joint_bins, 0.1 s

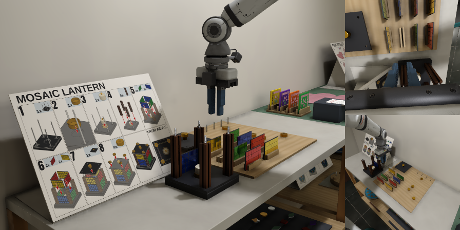R joints -17 34 92 0 54 -65, 612 165 167, 0 1 -100, -99 14 0, 18. Torso joints 544. Camera 119 1107 423, 55 -80 -24, -83 -56 -2

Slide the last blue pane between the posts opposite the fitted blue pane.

137 125 136 128 123 119 41 128
